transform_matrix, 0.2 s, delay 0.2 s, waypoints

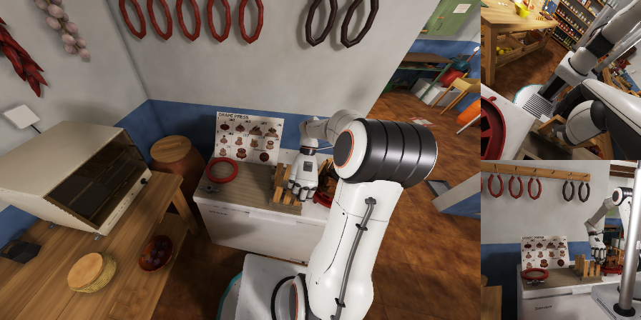R 468 -21 1000, 0 0 -100, -100 0 0, 13, tips 21 49 177, 34 83 178, 9 84 178, -14 57 94, -30 56 84. Base. Head 12 46. Camera 21 173 1636, 68 14 -72, 20 -98 0
matrix: -0.004 -1.000 0.000 0.468 -1.000 0.004 -0.001 -0.021 0.001 0.000 -1.000 1.000; gripper: 0.013; thumb: 0.021 0.049 0.177; index: 0.034 0.083 0.178; middle: 0.009 0.084 0.178; ring: -0.014 0.057 0.094; little: -0.030 0.056 0.084
base: 0.000 0.000 0.000
head: 0.205 0.806

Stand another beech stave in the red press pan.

matrix: -0.006 -1.000 0.008 0.468 -1.000 0.006 -0.010 -0.021 0.010 -0.008 -1.000 0.997; gripper: 0.011; thumb: 0.021 0.048 0.176; index: 0.034 0.082 0.178; middle: 0.009 0.082 0.178
base: 0.000 0.000 -0.001
head: 0.204 0.806
